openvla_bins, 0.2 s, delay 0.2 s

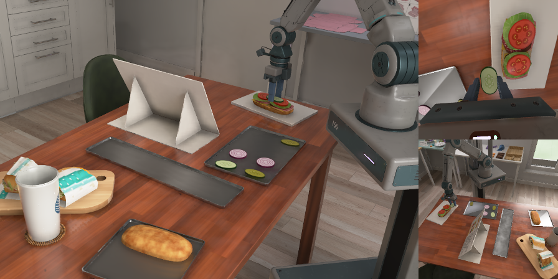R 239 -157 1710, -6 89 44, 64 -31 71, 38. Base. Camera 717, 5 -89 -45

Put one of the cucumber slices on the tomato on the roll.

137 128 151 128 131 130 88 128 128 128
